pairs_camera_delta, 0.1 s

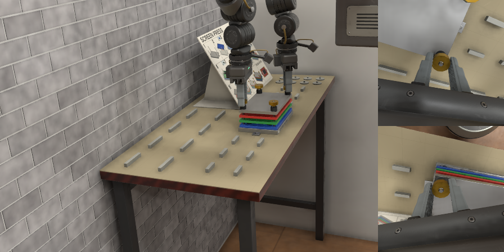R 332 -131 1626, 9 93 35, -2 35 -94, 27. L 169 -80 1527, 9 93 35, -32 36 -88, 27. Base. Camera 569, -9 -93 -35

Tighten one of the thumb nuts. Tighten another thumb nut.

R: position x=-1 y=+0 z=+1 rotation rx=-1.7 ry=-18.2 rz=-6.7 grip=+13 | L: position x=-1 y=-1 z=-1 rotation rx=-1.7 ry=-18.2 rz=-6.7 grip=+13
